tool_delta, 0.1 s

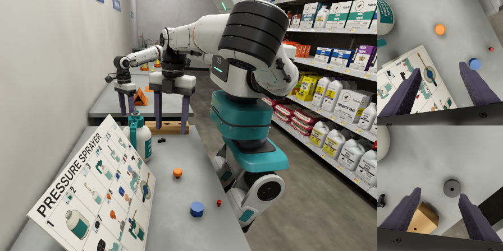R -285 421 1025, 6 100 -4, -71 7 70, 71. L -39 289 621, -1 100 0, 96 1 -27, 71. Base. Camera 536, 3 41 91, 100 -6 0

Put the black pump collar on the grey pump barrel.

R491522530493500474500 L500500500500500500500
